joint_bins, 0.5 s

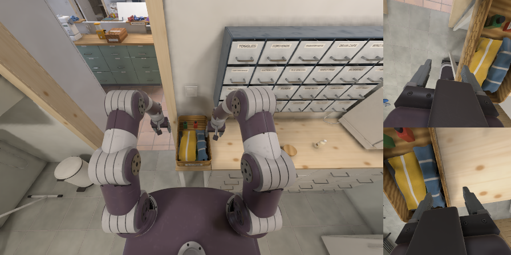R joints -8 27 22 97 -3 25 10, 485 -137 166, 14 0 -99, 0 -100 1, 75. L joints 0 32 24 86 1 29 0, 523 188 158, 14 -1 -99, 1 -100 1, 75. Torso joints 805. Base. Head 0 52. Camera 20 1 825, 62 0 -78, 0 -100 0

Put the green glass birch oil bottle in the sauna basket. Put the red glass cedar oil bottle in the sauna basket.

143 100 126 154 138 158 104 245 133 93 130 161 128 152 123 244 128 128 128 128 128 128
